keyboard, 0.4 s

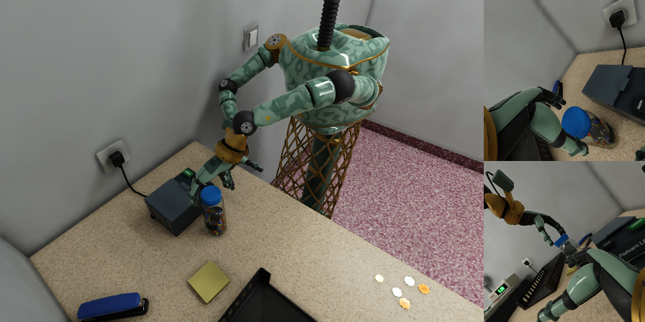R -1 590 521, 57 0 -82, -82 0 -57, 81, tips 13 -10 103, 18 89 104, 4 90 105. L -90 528 420, 0 100 0, 83 0 55, 73, tips 13 4 104, 18 -82 106, 3 -82 106. Camera 1615, -2 71 71, 100 2 0

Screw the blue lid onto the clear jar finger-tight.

L> d13 r53 w8 z7 thumb 0 5 -1 index 0 -5 -1 middle 0 -6 0
